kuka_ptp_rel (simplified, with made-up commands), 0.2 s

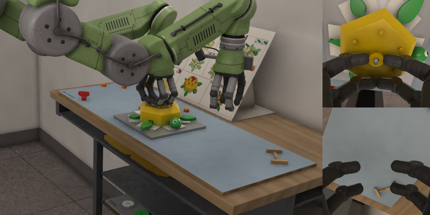R joints 7 -8 60 66 105 164 65, 495 -250 129, 0 0 -100, 84 54 0, 40, tips 19 -28 131, 18 28 131, -18 28 131, -18 -28 131. L joints -27 -9 58 59 128 137 -107, 458 1 66, 0 0 -100, 13 -99 0, 16, tips 18 15 131, 18 -16 131, -18 -6 126, -18 7 127. Torso joints 725. Base. Camera -344 -1142 522, 55 77 -31, 82 -57 5

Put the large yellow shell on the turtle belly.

R: GRIP(39.8)
L: PTP_REL {A1 0.04, A2 -0.20, A3 0.74, A4 -0.14, A5 -0.52, A6 0.73, A7 -0.56}
L: GRIP(18.2)
L: SET_thumb({thumb_x -0.1, thumb_y 2.3, thumb_z -0.2})
L: SET_index({index_x 0.0, index_y -2.3, index_z 0.2})
L: SET_middle({middle_x 0.0, middle_y -1.6, middle_z 0.1})
L: SET_ring({ring_x 0.0, ring_y 1.6, ring_z 0.1})
